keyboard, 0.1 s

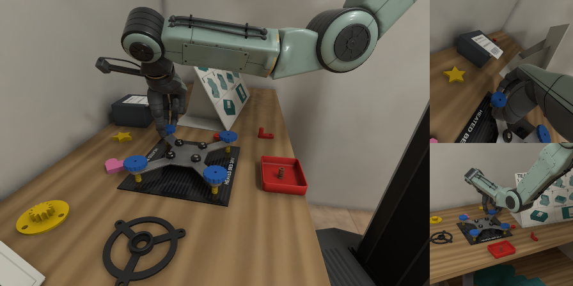R -127 257 563, -1 100 0, 12 0 99, 40, tips 19 26 149, 31 85 150, 8 85 150, -13 51 68. Camera 317, 1 48 88, 100 -2 0

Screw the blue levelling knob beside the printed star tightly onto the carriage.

> e7 x15 thumb 0 -1 0 ring -1 1 -1
